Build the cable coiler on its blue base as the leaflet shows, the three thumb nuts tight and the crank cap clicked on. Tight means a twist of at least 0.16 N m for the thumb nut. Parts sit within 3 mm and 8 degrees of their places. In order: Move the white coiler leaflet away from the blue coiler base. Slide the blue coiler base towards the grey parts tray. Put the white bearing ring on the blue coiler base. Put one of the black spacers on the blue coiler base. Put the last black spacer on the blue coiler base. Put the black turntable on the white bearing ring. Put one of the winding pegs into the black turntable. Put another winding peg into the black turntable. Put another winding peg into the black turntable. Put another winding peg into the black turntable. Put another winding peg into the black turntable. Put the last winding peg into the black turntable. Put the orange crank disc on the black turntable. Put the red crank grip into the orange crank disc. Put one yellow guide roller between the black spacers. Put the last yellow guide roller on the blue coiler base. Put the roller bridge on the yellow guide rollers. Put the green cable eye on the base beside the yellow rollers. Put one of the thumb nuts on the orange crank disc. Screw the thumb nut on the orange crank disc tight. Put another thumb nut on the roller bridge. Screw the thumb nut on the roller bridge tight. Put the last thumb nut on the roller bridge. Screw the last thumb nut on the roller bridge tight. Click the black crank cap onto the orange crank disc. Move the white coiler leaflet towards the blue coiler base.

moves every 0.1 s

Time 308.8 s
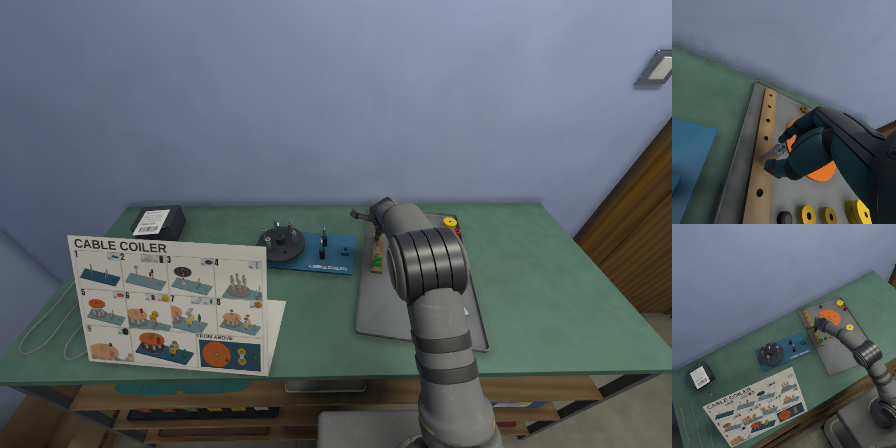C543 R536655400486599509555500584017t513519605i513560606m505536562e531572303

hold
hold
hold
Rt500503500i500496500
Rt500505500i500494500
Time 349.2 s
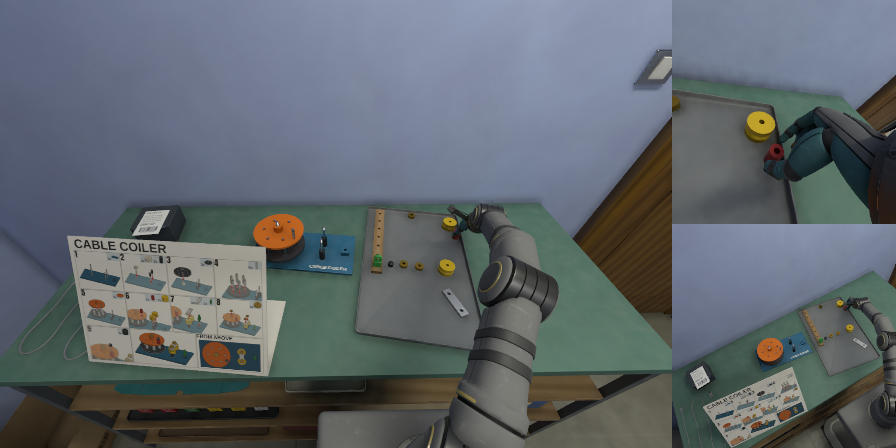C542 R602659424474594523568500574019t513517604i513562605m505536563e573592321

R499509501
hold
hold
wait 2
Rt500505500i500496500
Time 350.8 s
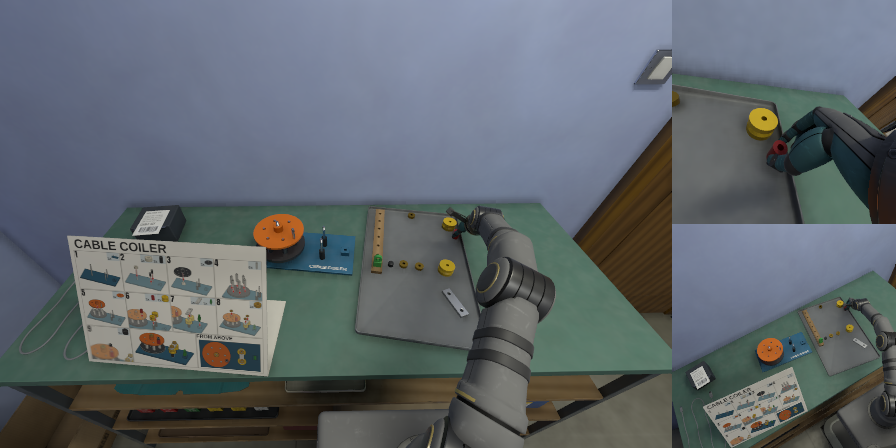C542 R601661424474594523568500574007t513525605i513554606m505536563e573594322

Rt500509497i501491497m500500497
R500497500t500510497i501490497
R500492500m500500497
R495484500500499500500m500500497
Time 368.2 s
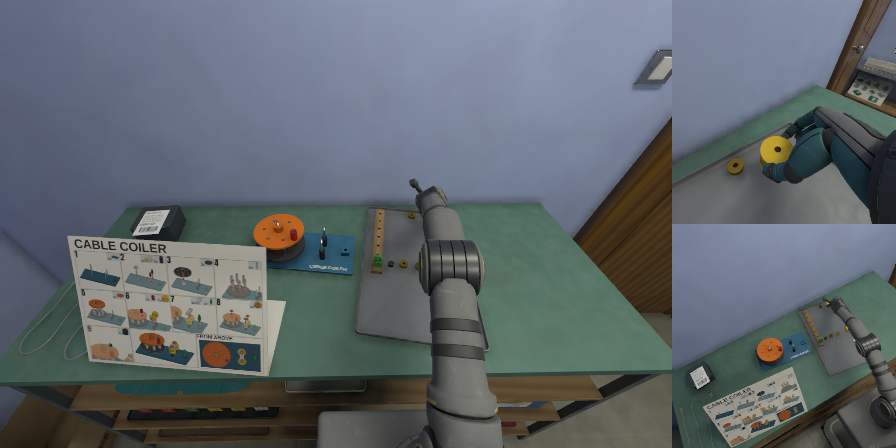C542 R575645436481583553594500534024t513514604i513564605m505537554e548586327

R432480491499496500500m500501499
R432481490499496500500
R432482488499496500500
R432483487500496500500
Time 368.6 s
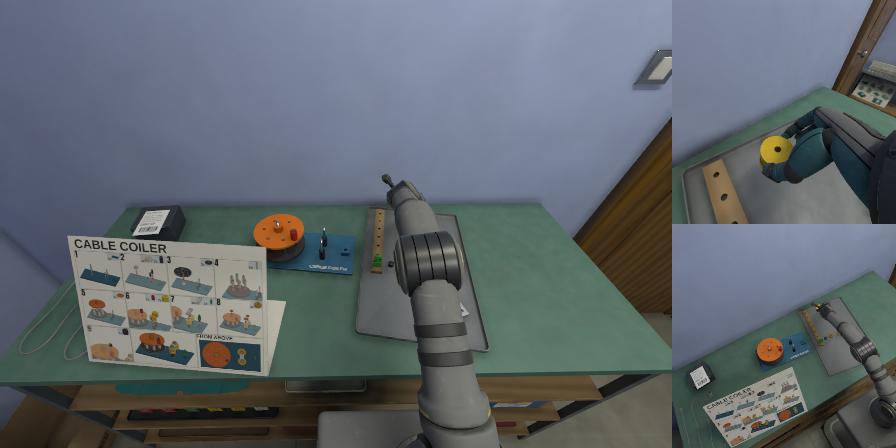C542 R557640433479583552593500537024t513514604i513564605m505538553e536578322

R432485485500496500500
R432486484500495500500e474484482
R432487483500495500500
R432488482499495501500
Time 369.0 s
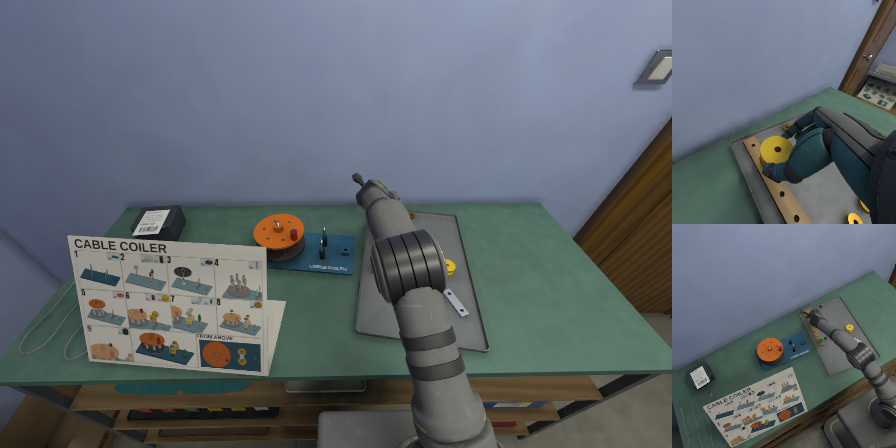C542 R532631417477583551591500541024t513514604i513564605m505538553e525569307

R433489480499495501500
R433490479500494500500
R434493477500493500500
R434495476500492500500
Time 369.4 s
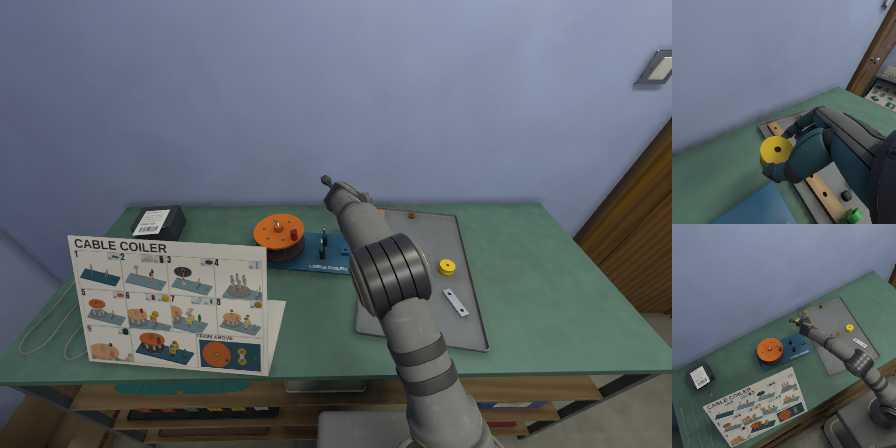C542 R511628410474583549588500547024t513514604i513564605m505538553e518566301

R438500476500491500500
R446504477500490500500
R458507482500490500500
R474509488499491500500
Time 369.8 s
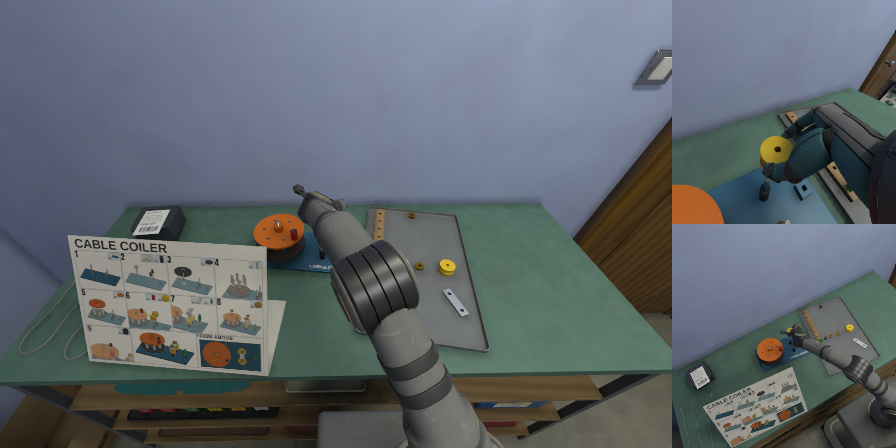C542 R494630403469583547583500556024t513514604i513564605m505538553e513564296

R486507493
R495504497499496501500
hold
hold
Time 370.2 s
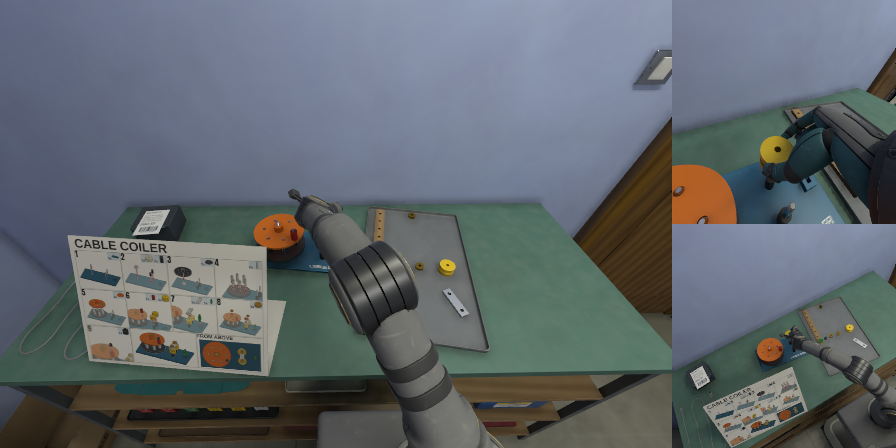C542 R492631402467583545580500559024t513514604i513564605m505538553e512564295

R501500500
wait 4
R502499501
hold
hold
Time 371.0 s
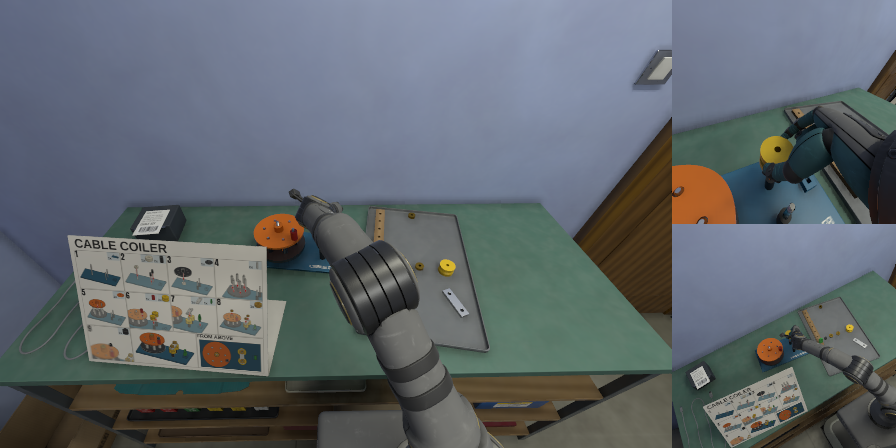C542 R492631402466583544580501560024t513514604i513564605m505538553e512564295

Rt500511499
hold
hold
R501500499501500499500
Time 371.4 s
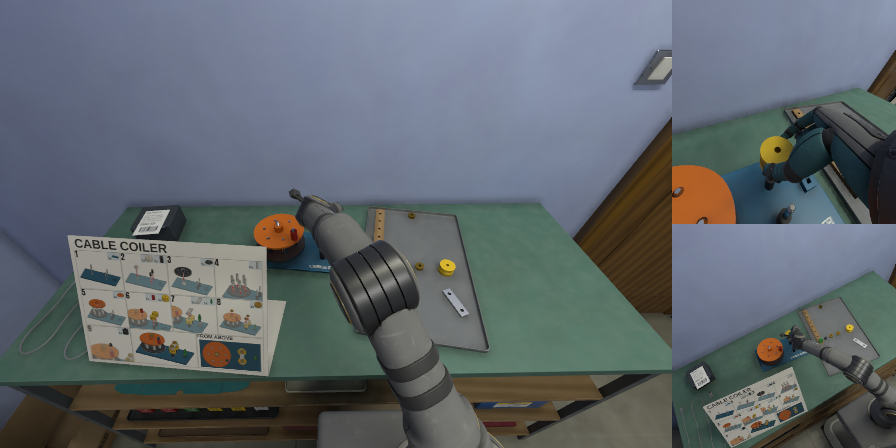C542 R492631402466583544580501560024t512514604i513564605m505538553e512564295

R501501499
R500502499
R501503499501500499500
R501503499
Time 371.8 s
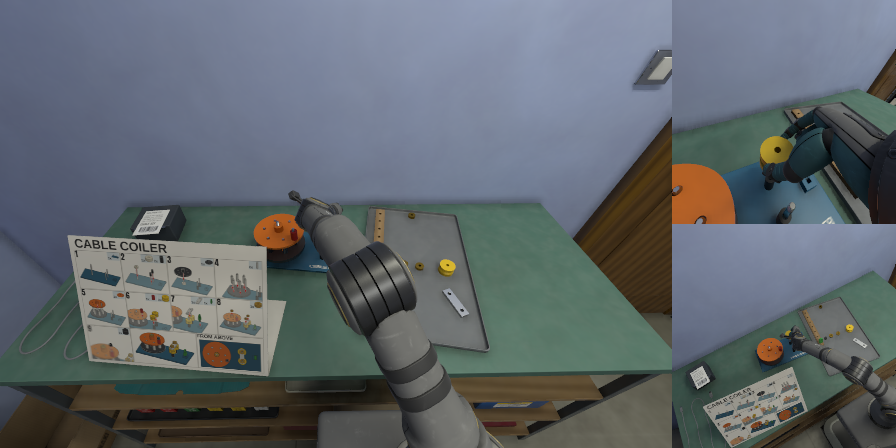C542 R492632402467583545580499560024t512514604i513564605m505538553e511564295

R501503500
R501503500
R501505500
R501506500
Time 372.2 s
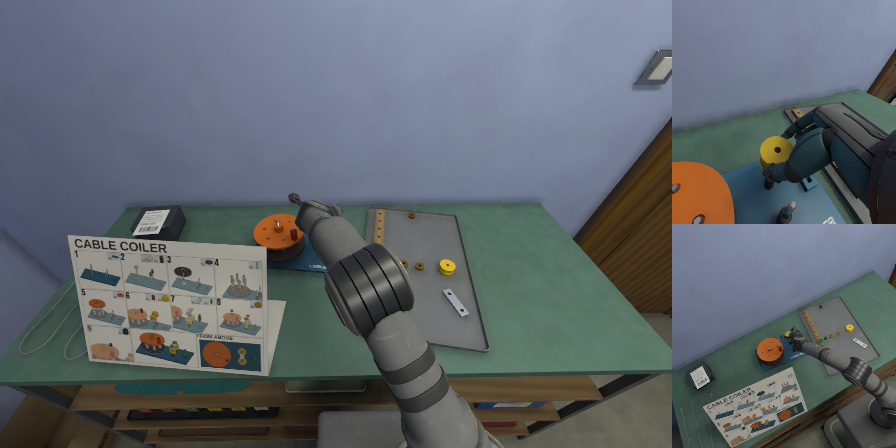C542 R492633402468583545580499560024t512514604i513564605m505538553e511565295

R501506500
R501506500
R501506500
R501507500
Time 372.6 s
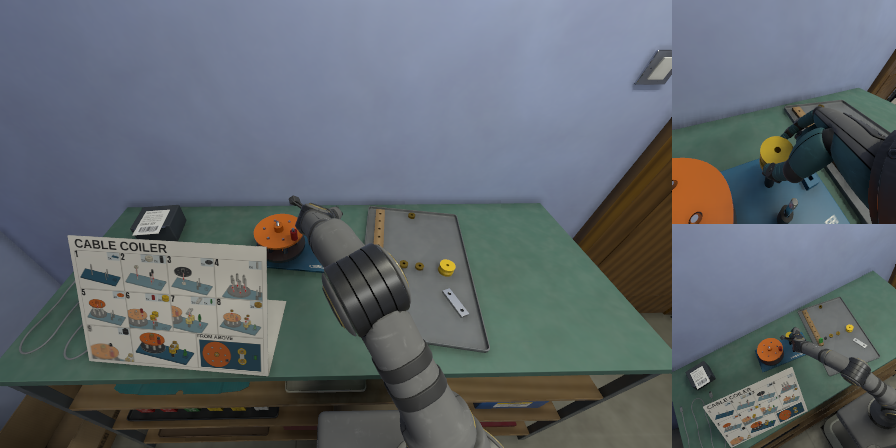C542 R492635402468583546580499560024t512514604i513564605m505538553e510565295

R501507500
R501507500
R501507500
R500508500
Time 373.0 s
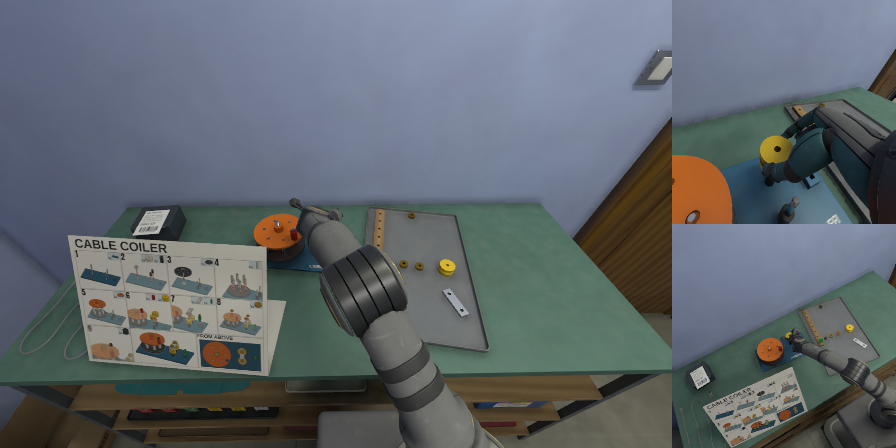C542 R492637402468583546580498560024t513514605i513564605m505538553e509566296

R500510500
R501500501500500500500
R501495501
hold
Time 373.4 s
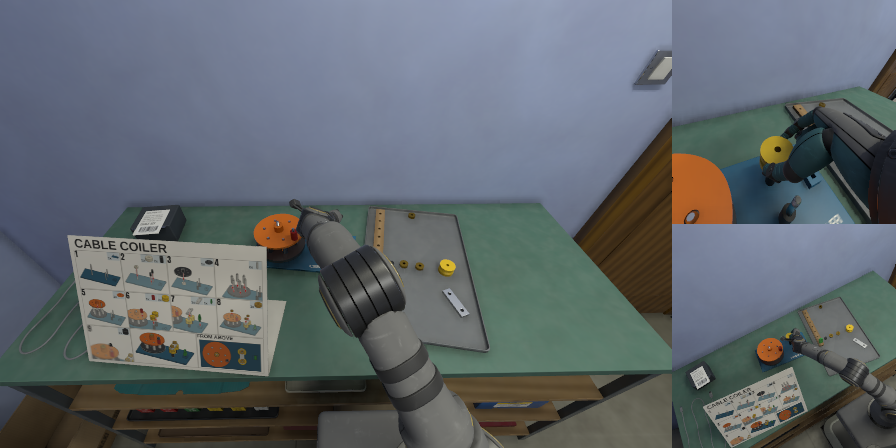C542 R492638402468583546580498560024t512513605i513564605m505538553e509567296

hold
hold
hold
hold
R500499500499500500500
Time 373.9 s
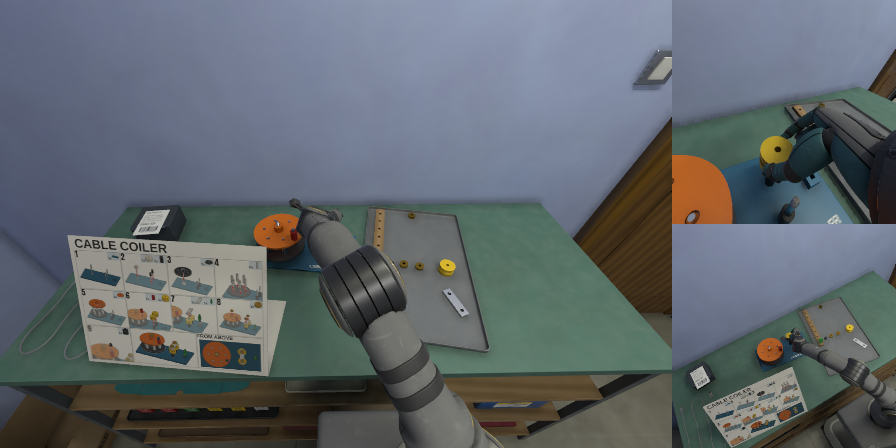C542 R492637402468583546580498560024t512513605i513564605m505538553e509566296

R499499500498500499500
R499501500
R500503500
R501505500
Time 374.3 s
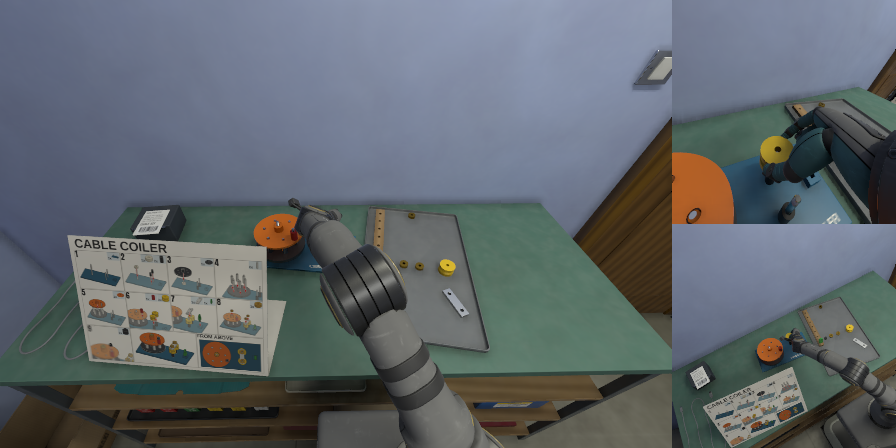C542 R491638402468584544580499560024t512514605i513564605m505538553e509567296

R501506500
R501507500
R501507500
R501507500
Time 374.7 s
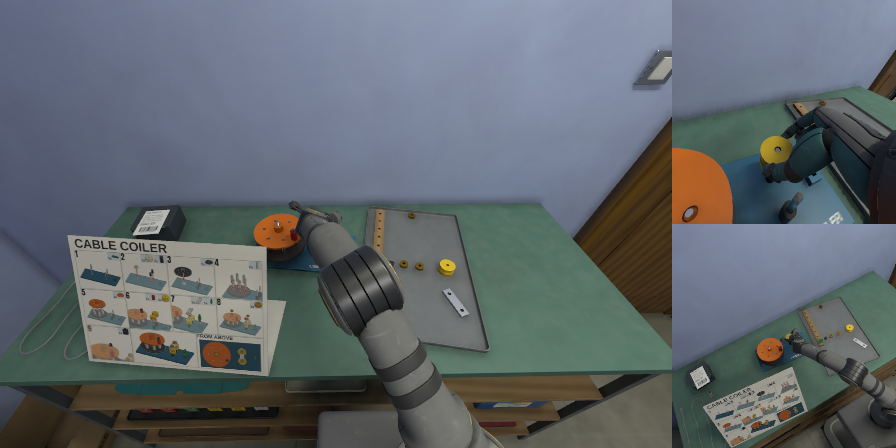C542 R492640402468584544580499560024t512514605i513564605m505538553e509568297

R501507500
R500506500
R500506500
R500506500
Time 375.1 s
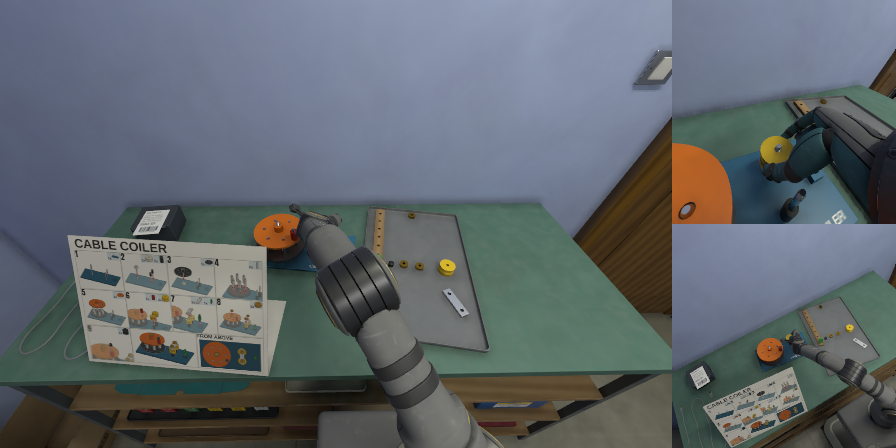C542 R492642402468584544580499560024t512514605i513564605m505538553e508569297

R501506500
R501507500
R501507500
R501507500t502512498i501489498
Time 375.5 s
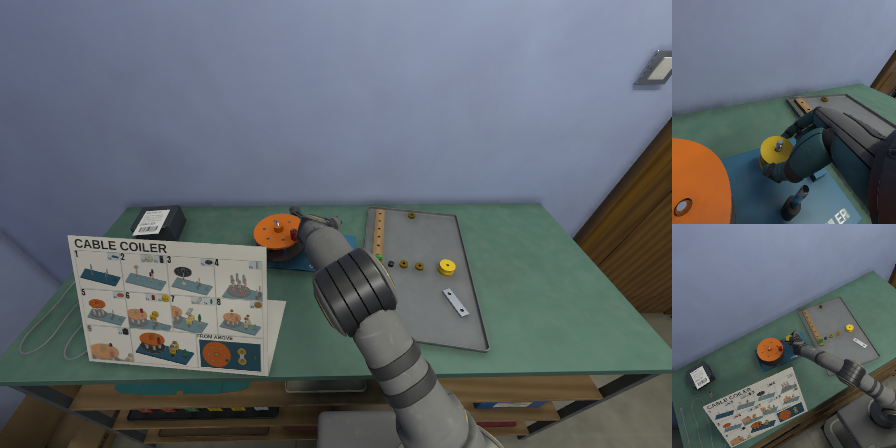C542 R491644402468584544580499560024t512514605i513564605m505538553e507570297

R501506500
R501504500
hold
hold
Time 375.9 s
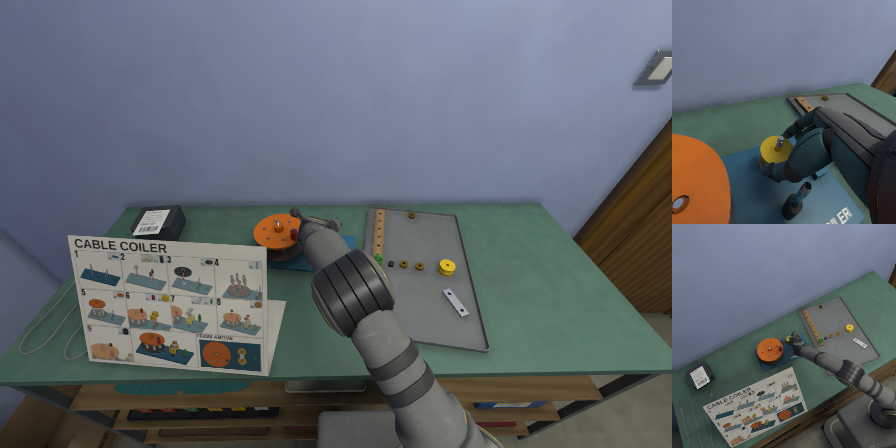C542 R492646402468584544580499560024t513514604i513564605m505538553e506570298

hold
Rt500506499i500494499
Rt500501500i500499500
Rt500499500i500501500
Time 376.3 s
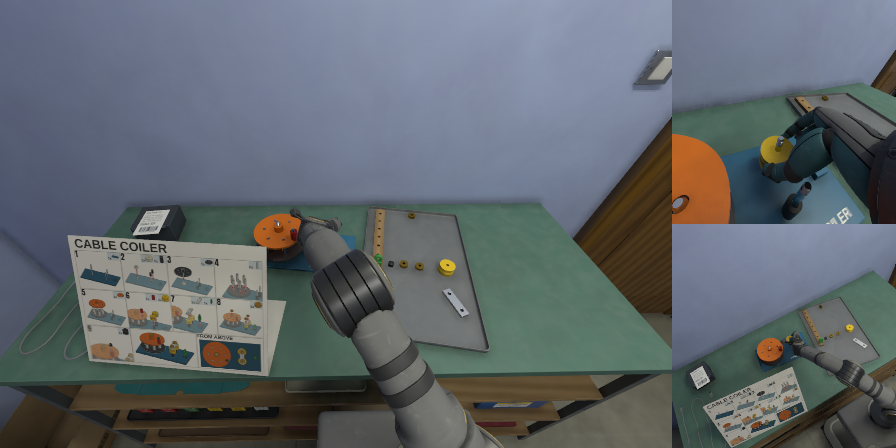C542 R492646402468584544580499560026t513513604i512565605m505538553e506571298

Rt500498500i500501500
Rt500498500i500502500
Rt500497500i500503500
Rt500493500i500508500m500499503
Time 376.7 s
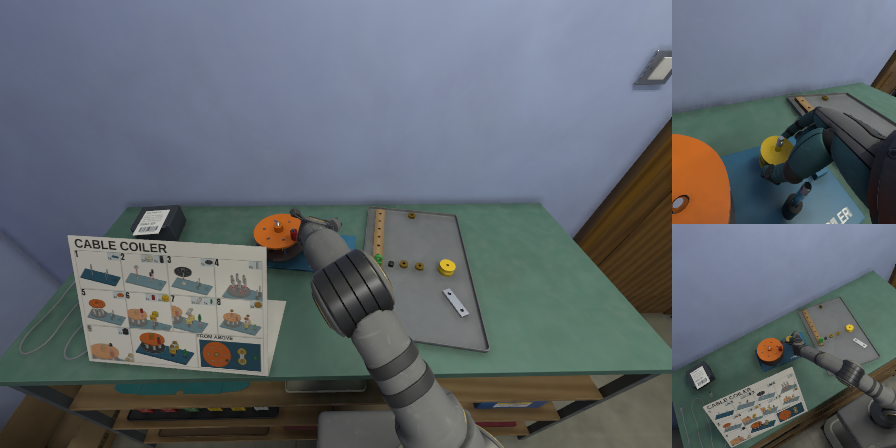C542 R492646402468584544580499560030t513510605i512568605m505538553e506571298

Rm500500505
Rm500500505
Rm500500505
Rm500499504
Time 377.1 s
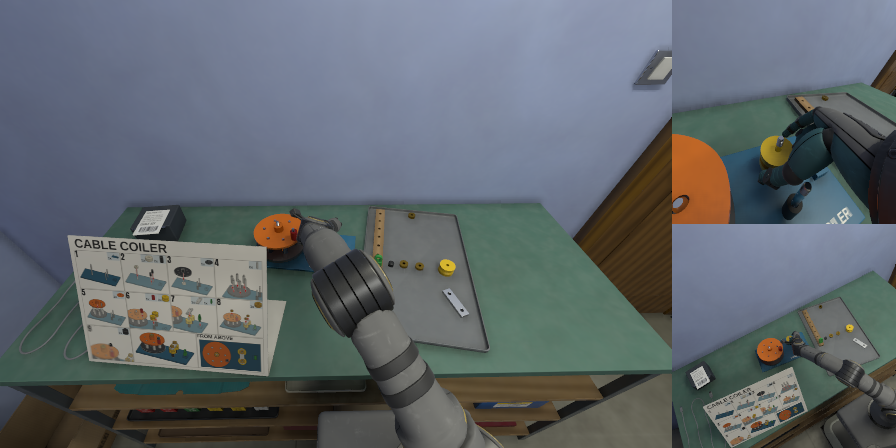C542 R492646402468584544580499560038t512505604i512574605m505537559e506571298

Rm500499503
R501496500m500500502
R501491500
R501482500
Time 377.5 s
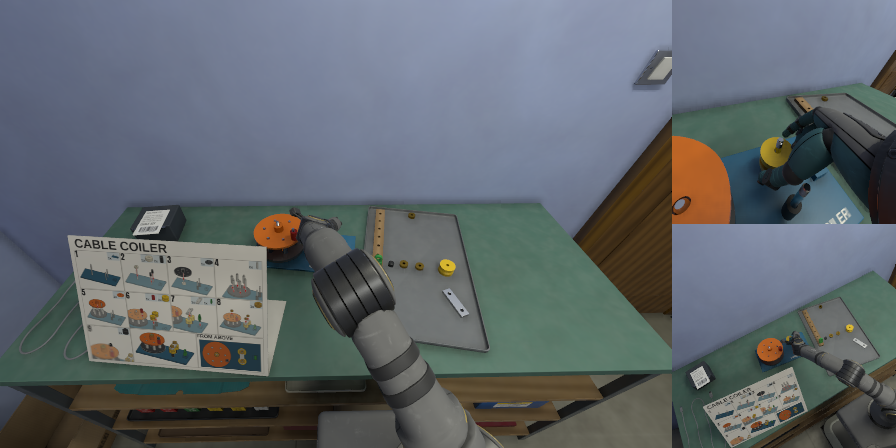C542 R492645402468584544580499560038t513504604i512574605m505537562e507570298

R501469500499501500500
R510461498498502499500
R527461493496504497500
R545469488494506496500
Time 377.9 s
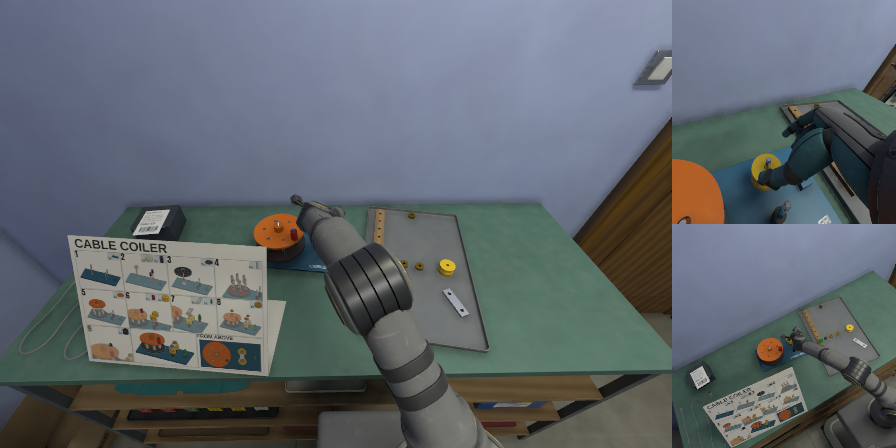C542 R496634401471585543582499558038t513504604i512574605m505537562e511565296

R559480484494506497500
R566489482494505497500
R570496481495505498500
R571499480496505497500
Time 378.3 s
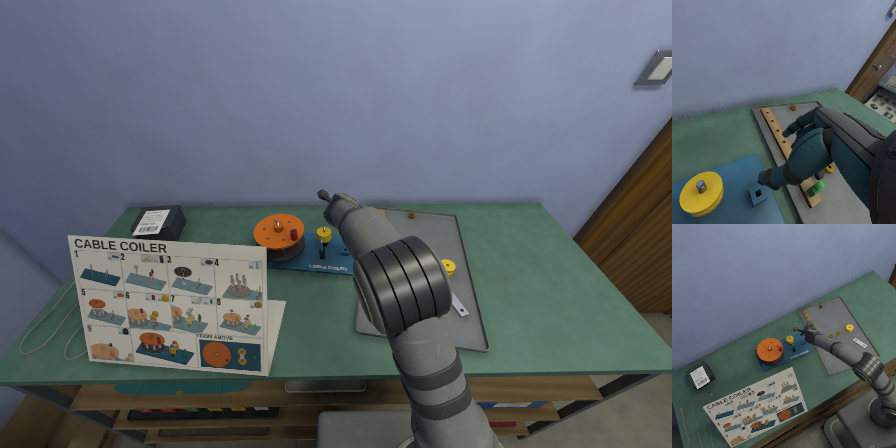C542 R516630396476588540585499553038t513504604i512574605m505537562e519558292

R571500480496504498500
R569501481495504497500
R563501483494505498500
R551502486494506497500
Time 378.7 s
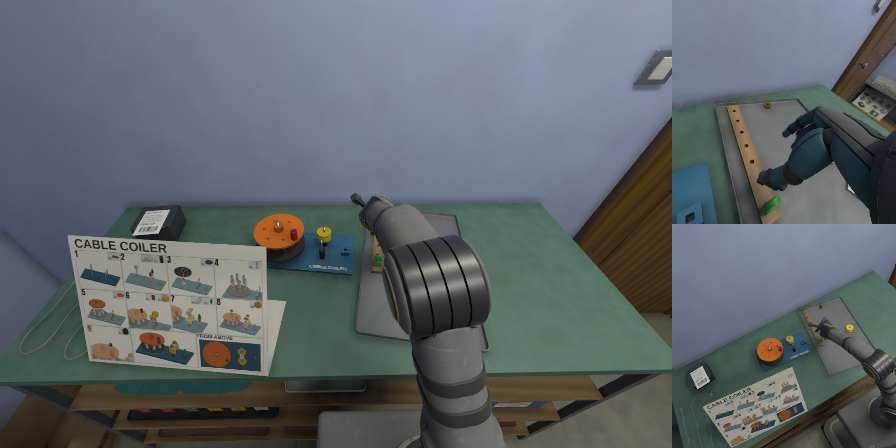C542 R537635400480591536587499550038t513504604i512574605m505537562e528557298

R534501491495505497500
R519501495496504498500
hold
hold
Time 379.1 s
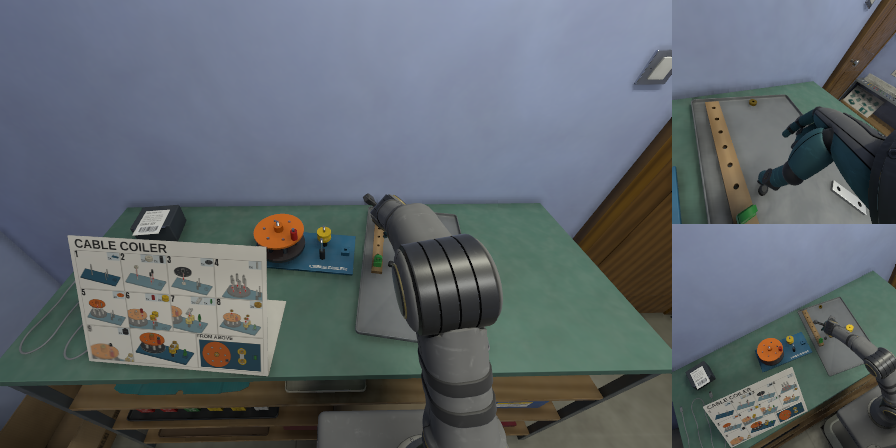C542 R543631388484593534589500545038t513504604i512574605m505537562e528553288

hold
hold
B500504500
B500515500
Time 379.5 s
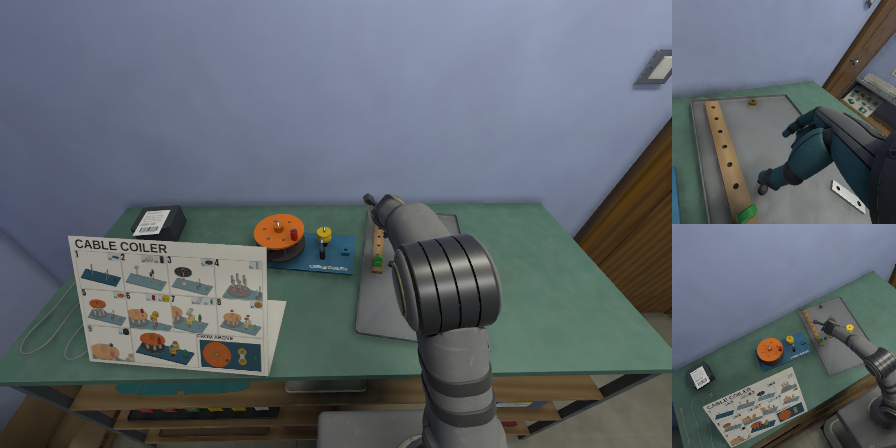C542 R544635398483593533589500546038t513504604i512574605m505537562e529557298

B500528501
B500534501
B500528501
hold
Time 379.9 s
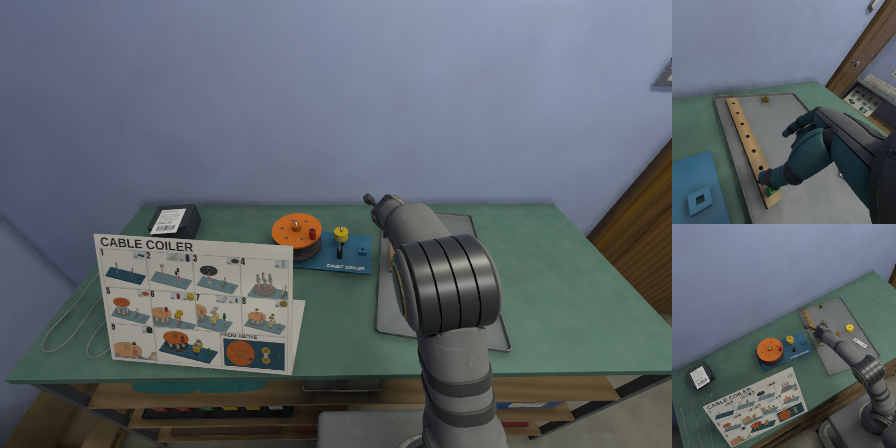C542 R543632393484593533589499545038t513504604i512574605m505537562e529554294

hold
hold
hold
hold
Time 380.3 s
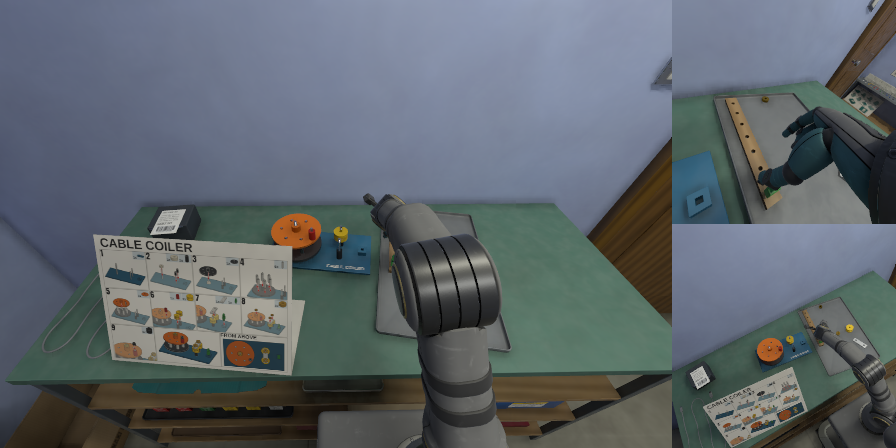C543 R543636392484593534590500544038t513504604i512574605m505537562e527558292

hold
hold
R504500499499501500500
R510500498497502499500
R524501494496504498500
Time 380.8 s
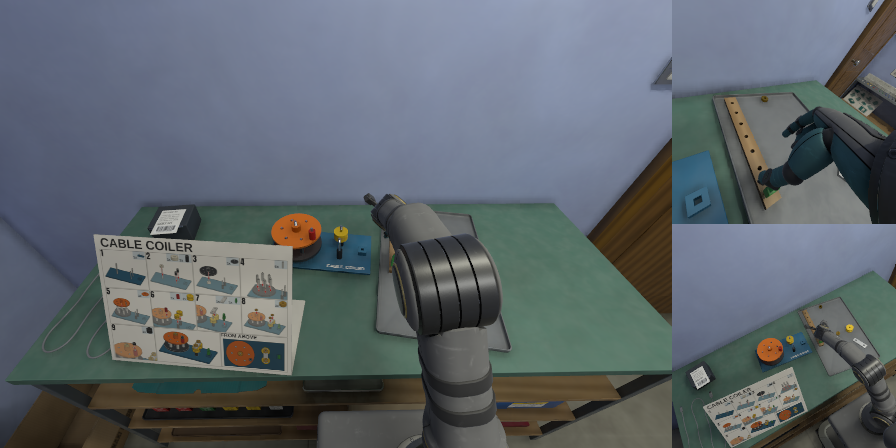C543 R544636391484593533590500544038t513504604i512574605m505537562e527558292

R538503490495505498500
R553506486495505498500
R563509483494505498500
R569512482494505498500
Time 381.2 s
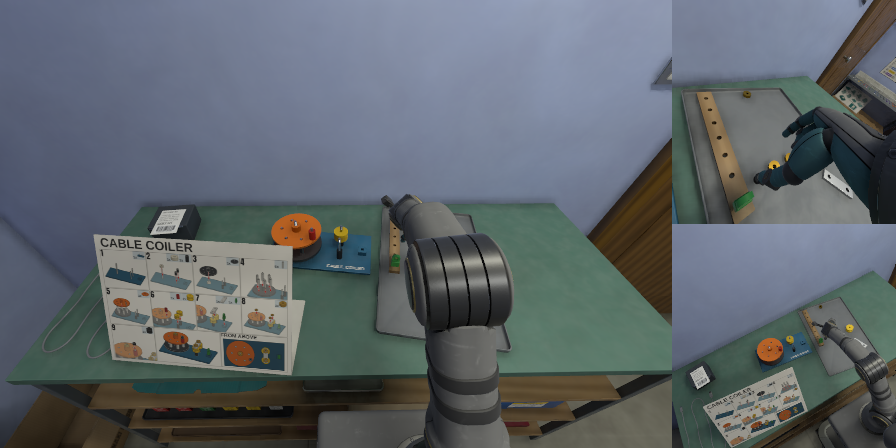C543 R558637388488595528592500539038t513504604i512574605m505537562e531557293

R571514481494505498500
R571516481495505498500
R570518481495505498500
R564521482494506498500
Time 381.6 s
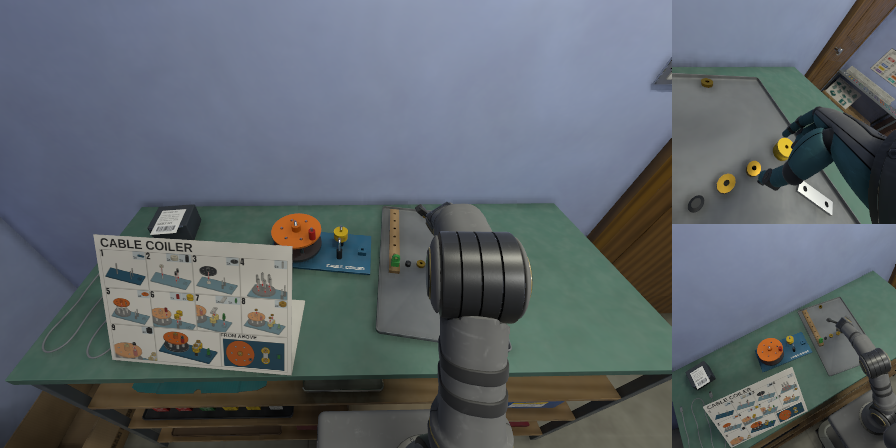C543 R580642382491597523594500534038t513504604i512574605m505537562e537558295

R555523485494506498500
R540522489495505498500
R525519493496504498500
R513512497
